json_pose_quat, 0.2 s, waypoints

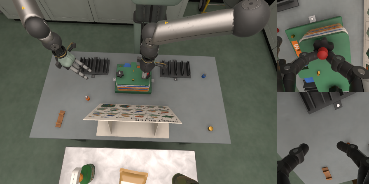R 358 -441 154, 1 0 -100, 33 95 0, 51, tips 0 -35 145, 23 102 129, 0 33 147, -23 102 130. L 370 -29 170, -5 1 -100, 95 -31 -5, 8, tips 0 13 143, 23 -78 145, 0 -13 145, -23 -78 145. Base. Camera 777 -79 906, -37 1 -93, -3 100 3
{"right": {"position": [0.358, -0.441, 0.154], "rotation": [0.003, 0.165, 0.986, 0.001], "gripper": 0.051, "thumb": [0.000, -0.035, 0.145], "index": [0.023, 0.102, 0.129], "middle": [0.000, 0.033, 0.147], "ring": [-0.023, 0.102, 0.130]}, "left": {"position": [0.370, -0.029, 0.170], "rotation": [0.019, -0.809, -0.588, 0.019], "gripper": 0.008, "thumb": [0.000, 0.013, 0.143], "index": [0.023, -0.078, 0.145], "middle": [0.000, -0.013, 0.145], "ring": [-0.023, -0.078, 0.145]}, "base": [0.000, 0.000, 0.000]}

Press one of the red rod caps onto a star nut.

{"right": {"position": [0.359, -0.440, 0.154], "rotation": [0.003, 0.165, 0.986, 0.000], "gripper": 0.050, "index": [0.023, 0.102, 0.130], "ring": [-0.023, 0.104, 0.129]}, "left": {"position": [0.370, -0.026, 0.172], "rotation": [0.021, -0.808, -0.588, 0.019], "gripper": 0.000, "thumb": [0.000, -0.011, 0.130], "index": [0.023, -0.078, 0.146], "middle": [0.000, 0.027, 0.118]}}
